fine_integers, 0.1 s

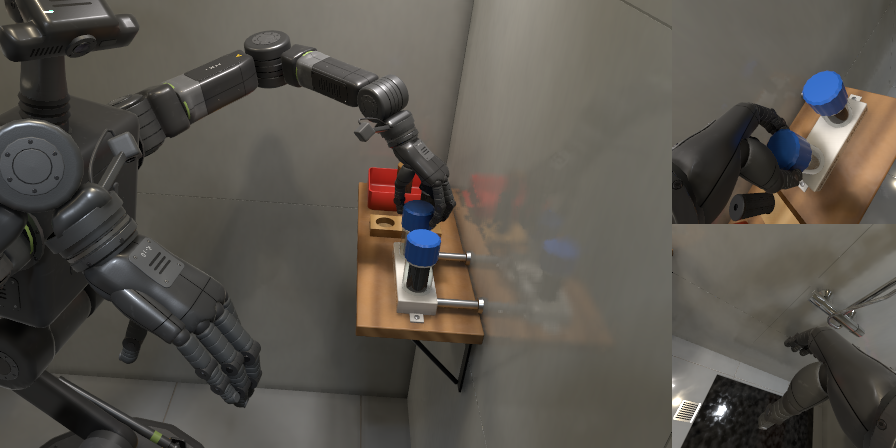R 400 -339 275, 0 0 -100, 100 0 0, 96, tips 15 -12 123, 21 106 124, 4 106 125, -13 107 122, -28 104 102. L 585 277 123, 0 0 -100, -94 33 0, 52, tips 16 -13 124, 24 -80 125, 6 -80 125, -10 -42 56, -22 -42 51. Base. Camera 592 -729 688, -14 85 -52, 98 19 6
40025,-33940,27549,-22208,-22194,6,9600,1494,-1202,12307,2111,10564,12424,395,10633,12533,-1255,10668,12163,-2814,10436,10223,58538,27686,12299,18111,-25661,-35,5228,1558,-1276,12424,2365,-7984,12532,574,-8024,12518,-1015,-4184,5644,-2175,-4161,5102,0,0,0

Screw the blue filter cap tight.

40050,-33969,27530,-22206,-22187,4,9600,1492,-1200,12307,2112,10562,12425,393,10631,12533,-1256,10666,12164,-2815,10434,10224,58617,27746,12284,12510,-28804,-59,3750,1550,-2837,12227,2364,-7198,12442,585,-7383,12415,-1025,-4364,5559,-2131,-4149,5112,-2,14,2
